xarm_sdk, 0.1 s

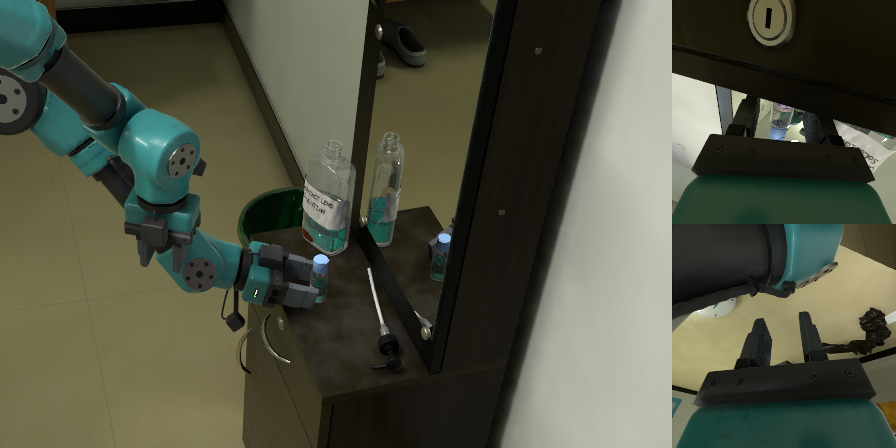R 674 -94 184, 0 0 -100, 94 -33 0, 36. L 906 -4 31, 96 -12 -24, 12 99 0, 54. Camera 643 -1311 1254, 17 75 -63, 98 -16 8
right.set_servo_cartesian([673.8, -94.4, 184.4, -179.9, -0.1, 70.8])
right.set_gripper_position(328)
left.set_servo_cartesian([905.6, -4.5, 31.2, -179.8, 76.0, 173.3])
left.set_gripper_position(488)

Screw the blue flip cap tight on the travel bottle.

right.set_servo_cartesian([673.8, -94.4, 184.5, -179.9, 0.0, 70.8])
left.set_servo_cartesian([875.7, -0.3, 41.2, -179.6, 75.9, 173.4])
